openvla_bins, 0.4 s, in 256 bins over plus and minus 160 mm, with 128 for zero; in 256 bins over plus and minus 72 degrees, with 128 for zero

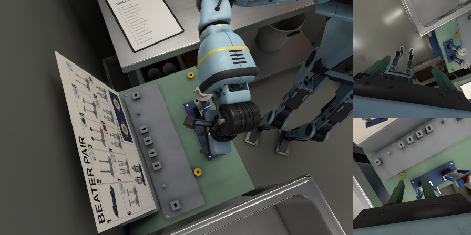R 79 74 666, -25 35 90, -11 -94 33, 42. L 488 27 381, 2 34 94, -94 -32 13, 110. Base. Camera 1629, -1 -34 -94

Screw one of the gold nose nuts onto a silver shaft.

128 182 177 131 137 112 97 128 128 128 128 128 128 255 128 128 128
